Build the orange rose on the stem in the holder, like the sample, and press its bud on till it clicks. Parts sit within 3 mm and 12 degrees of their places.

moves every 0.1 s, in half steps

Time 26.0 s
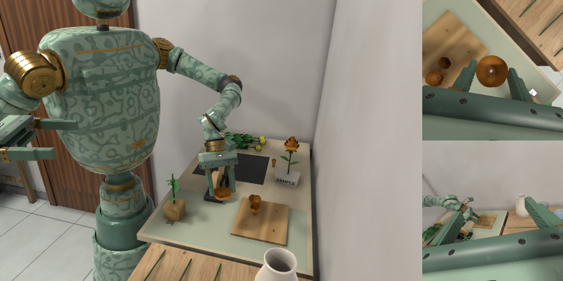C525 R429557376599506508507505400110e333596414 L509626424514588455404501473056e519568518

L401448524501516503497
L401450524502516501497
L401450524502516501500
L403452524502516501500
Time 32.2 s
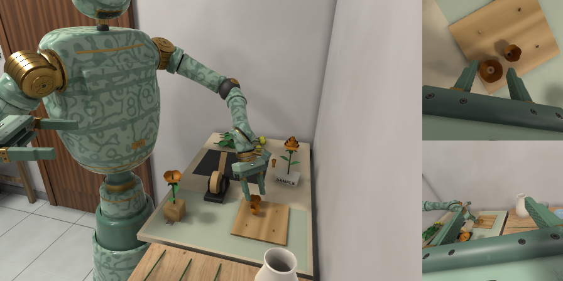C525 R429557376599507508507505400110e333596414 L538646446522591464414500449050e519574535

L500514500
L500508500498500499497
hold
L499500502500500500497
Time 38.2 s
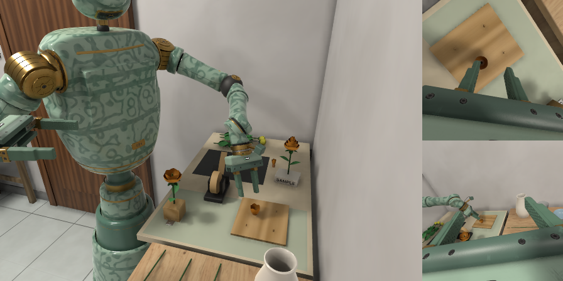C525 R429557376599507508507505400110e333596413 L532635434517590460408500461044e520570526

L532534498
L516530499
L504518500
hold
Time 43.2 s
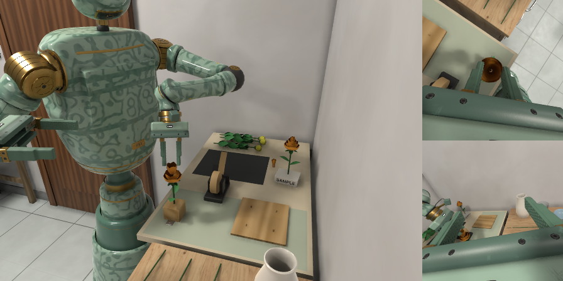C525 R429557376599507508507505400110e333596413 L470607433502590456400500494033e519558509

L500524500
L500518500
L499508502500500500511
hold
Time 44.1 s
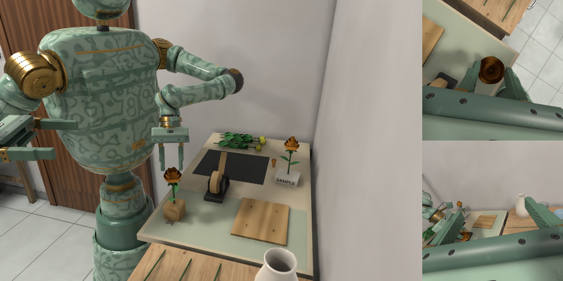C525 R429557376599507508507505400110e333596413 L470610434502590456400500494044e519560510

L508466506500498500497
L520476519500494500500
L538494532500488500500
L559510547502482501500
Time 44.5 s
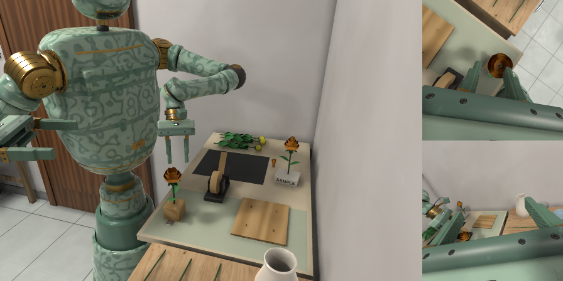C525 R428557376599506508507505400110e333596413 L476607438505590456401500488041e522557514

L572520558502480501500
L577524565500478500500
L581526567500476500500
L583526568501476498500
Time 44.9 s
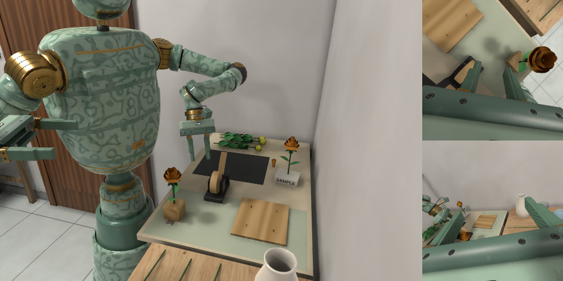C525 R429557376599507508507505400110e333596413 L491611451511590458404499473041e525559534

L581526567503476499500
L581524567502476501500
L581524567500476500500
L581524567500476500500
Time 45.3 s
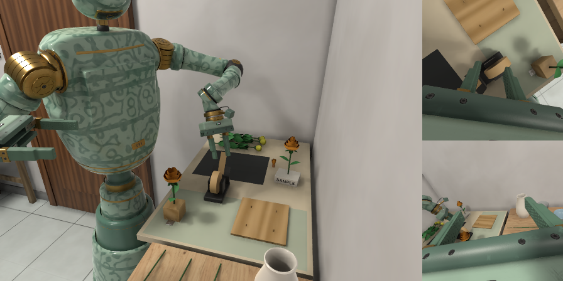C525 R429557376599507508507505400110e333596413 L512618467519590461411499454041e523559555

L581524567500476500500e482486572
L583526568501476498500
L583524568501476498500
L581524567502476501500
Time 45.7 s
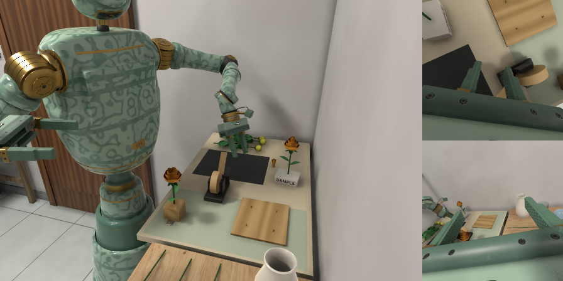C525 R429557376599507508507505400110e333596413 L530623482526590466421499439041e519557569

L581526567502476501500
L581524567500476500500
L580524569501476498500
L581524567501476498500
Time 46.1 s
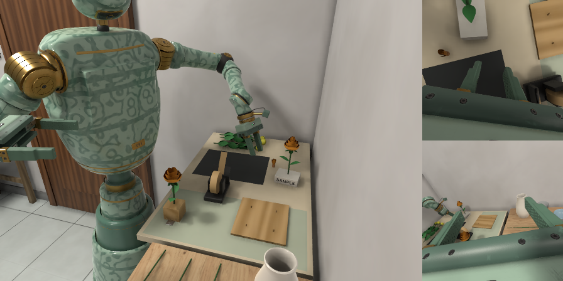C525 R429557376599507508507505400110e333596413 L548629496531591471433500426041e515555578

L581524567500476500500
L578524568500476500500
L575522564501478498500e498494504
L563520553503480499500
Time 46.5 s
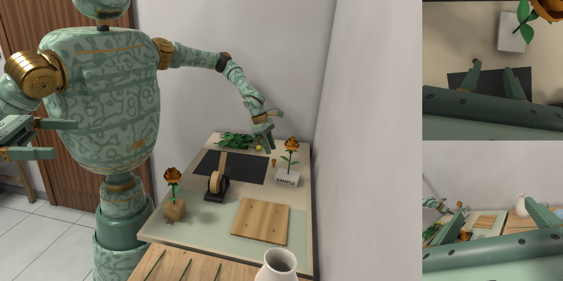C525 R429556376599507508507505400110e333596413 L565634510535591477447500415041e513555580

L548516539500484500500
L528522525500490500500
L514526512
L504518504
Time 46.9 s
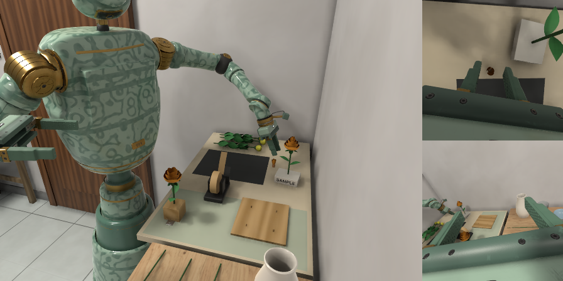C525 R429557376599507508507505400110e333596413 L570639515536591480452500412041e514556579

hold
hold
hold
L500516500
L498532499500502500492
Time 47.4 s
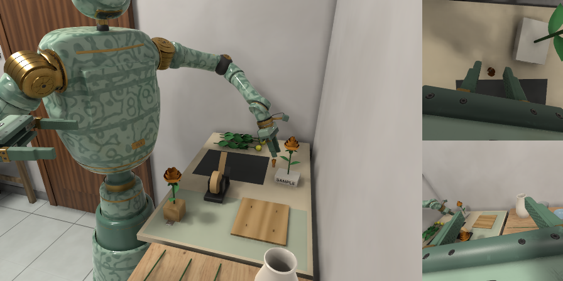C525 R429557376599507508507505400110e333596413 L570641515536591480452500412041e514557579

L497536496
L497532496501500498492
L498522499501500498500
L497512501500500500492
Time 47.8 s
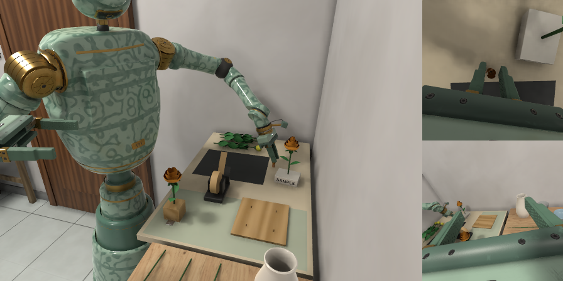C525 R429557376599507508507505400110e333596413 L570648514537591480451500413019e514560576

hold
L500502500500500500492
hold
hold
L500482500
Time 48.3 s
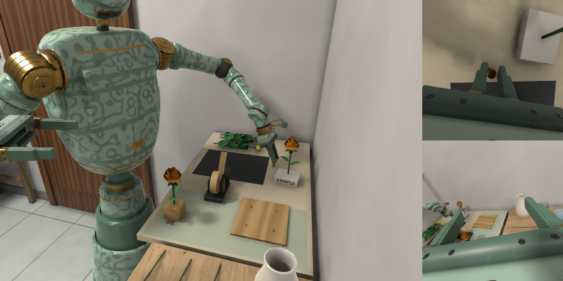C525 R428557376599507508507505400110e333596413 L570648514537591480451500413019e514561576

L496462498
L487452489500504500500
L474452480500508500500
L455456464500514500500
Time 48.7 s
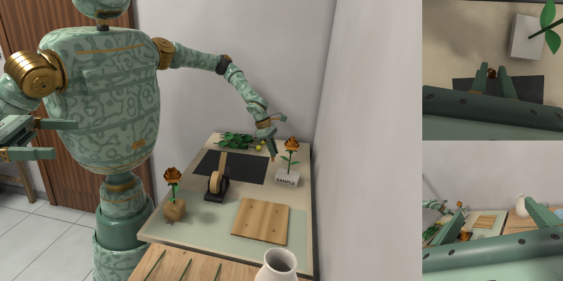C525 R429557376599507508507505400110e333596413 L567639512537591479449500414019e513557579

L439462452499518502500
L428462442499522502500
L423460439500524500500
L419458438500524500500e511490487
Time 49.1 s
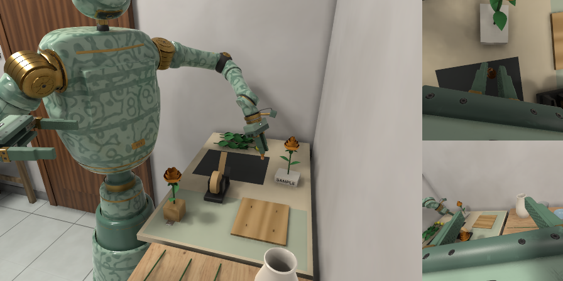C525 R429557376599507508507505400110e333596413 L552630501533591473436501423019e513555580

L419458438499524502500
L419458438501524503500
L420458436502524501500
L420458436500524500500
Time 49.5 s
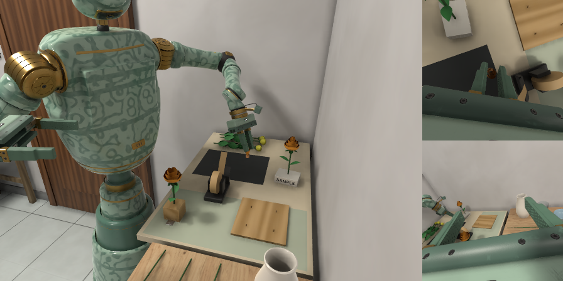C525 R429557376599507508507505400110e333596413 L534621487527591468423501436019e517554575

L419458438499524502500
L421460439499524502500
L421460439500524500500
L419458438500524500500e526492430
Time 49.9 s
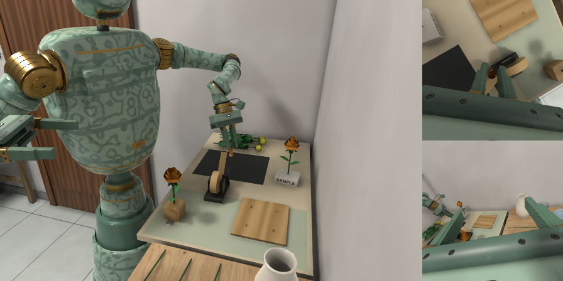C525 R429557376599507508507505400110e333596413 L517612473521591464413501451019e522555563

L418458439499524502500e524486425
L419458438499524502500e519492416
L421460439500524500500e516492410
L424466442500524500500
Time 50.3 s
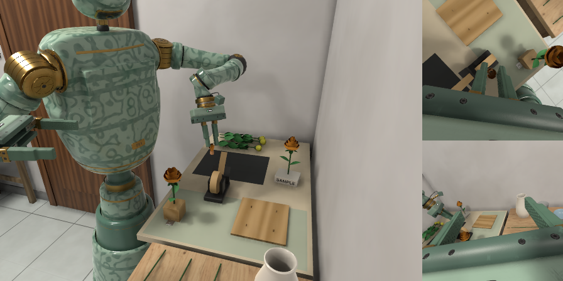C525 R429557376599507508507505400110e333596413 L499603460514591461406501467019e526552545

L426472446500524500500
L424480442499522502500
L419486438499520502500
L419492438500520500500
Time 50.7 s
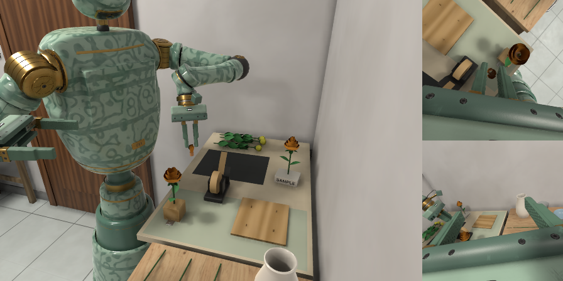C525 R429557376599507508507505400110e333596413 L482598447507591459401500483019e525551524

L426498446500520500500
L448502461499514502500
L469506478499508502500
L487504491
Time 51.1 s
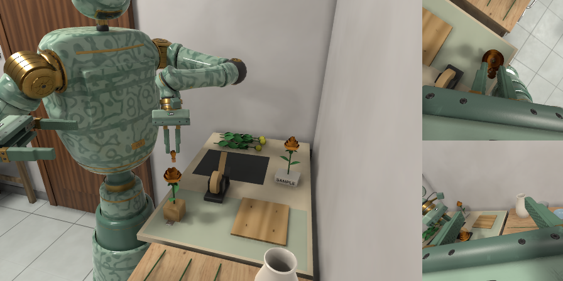C525 R428557375599507508507505400110e333596413 L471598439503591459400500494019e521552510

L496502498
hold
hold
hold
hold
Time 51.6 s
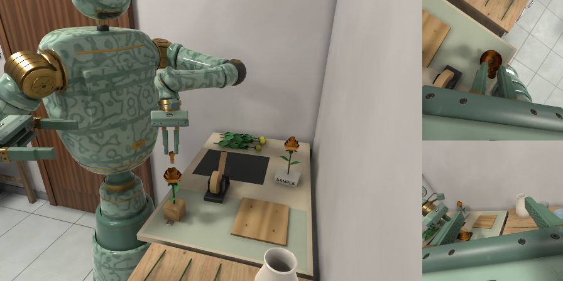C525 R429557376599507508507505400110e333596413 L469599438502591459400500495019e521552510

L502502483
L503508468
L500518473
L500526487
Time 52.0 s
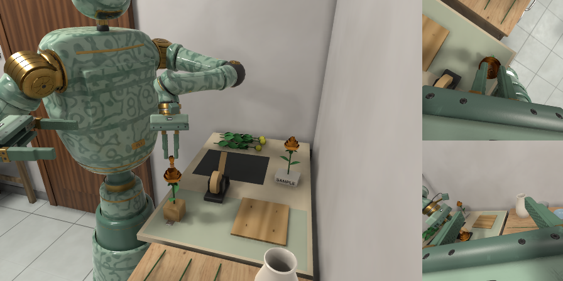C525 R429557375599507508507505400110e333596413 L470601433502591459400500494019e520553507

L501524498
L499518502
L500514500
L500512500
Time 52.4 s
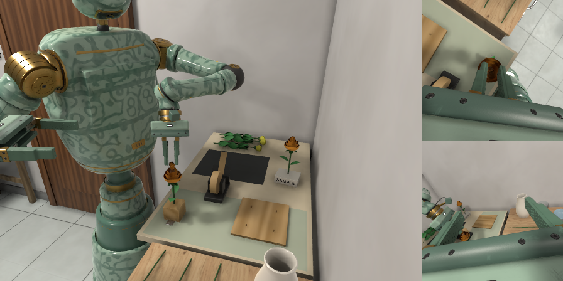C525 R429557376599507508507505400110e333596413 L470605433502591459400500494019e519556507

L499508502
L499502502
hold
hold
hold
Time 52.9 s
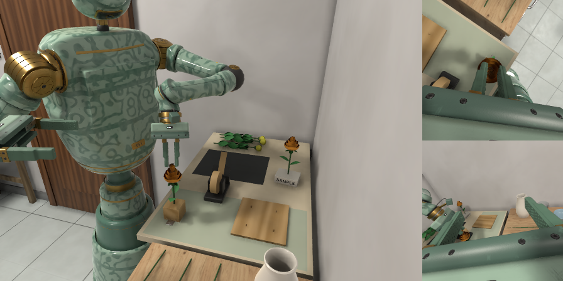C525 R429557376599507508507505400110e333596413 L470607433502591459400500494019e519557507

L500504500
L500508500
L499510502
L499510502
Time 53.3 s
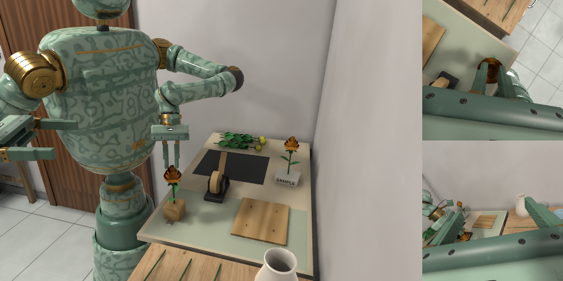C525 R429557376599507508507505400110e333596413 L470608433502591459400500495019e519558508

L500510500
L500514500
hold
hold
hold
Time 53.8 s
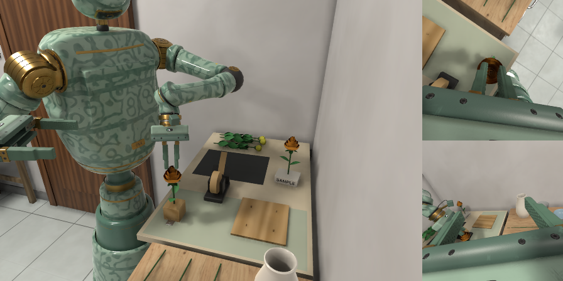C525 R428557376599507508507505400110e333596413 L470609433502591458400500495019e519558508

L502508501
L502502501
L500498500
L500494500
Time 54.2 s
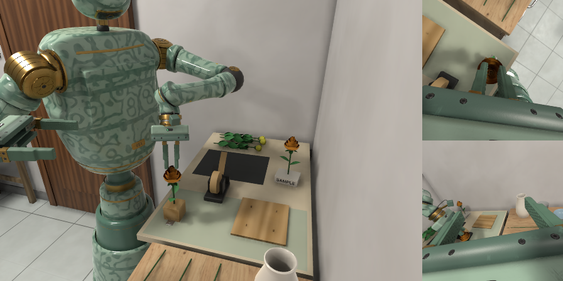C525 R429557376599507508507505400110e333596413 L470609433502591459400499494019e519558508

hold
hold
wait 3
L500500500
L502502501498500499515
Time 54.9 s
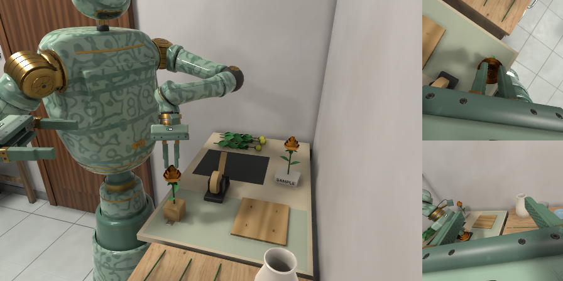C525 R429557376599507508507505400110e333596413 L470608433502591459400499494019e519558508

hold
L499502502
hold
L499496502
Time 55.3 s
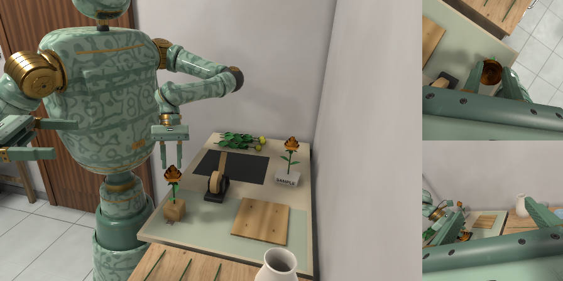C525 R429557376599507508507505400110e333596413 L470609433502591458400500494034e519558508

L500478500
L504460506
L521452530
L540452555
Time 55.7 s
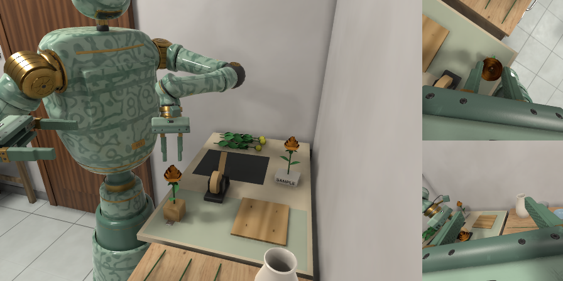C525 R428557375600506508507505400110e333596413 L472601435502591458400500494034e521554511

L549458571
L550466574
L540474560
L527482540
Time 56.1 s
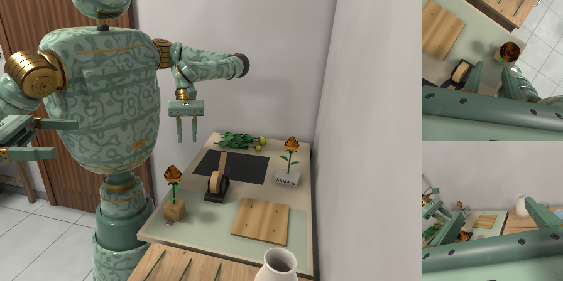C525 R429557376599506508507505400110e333596413 L482594450502590458400500494034e526549529

L514492521
hold
hold
hold
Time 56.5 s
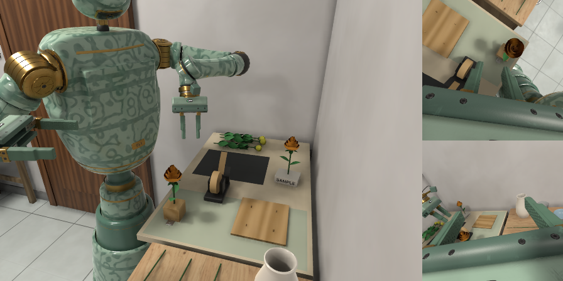C525 R429557376599507508507505400110e333596413 L484593452502591458400500495034e527548532

hold
hold
hold
hold
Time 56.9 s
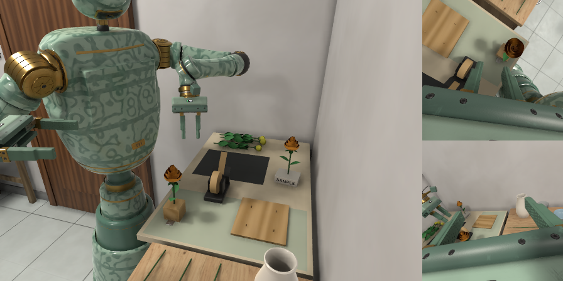C525 R429557376599507508507505400110e333596413 L484593452502591458400500494034e527548532

hold
hold
hold
hold
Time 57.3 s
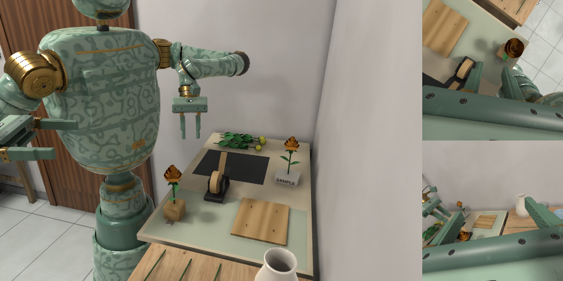C525 R429557376599507508507505400110e333596413 L484593452502591458400500494034e527548532

done
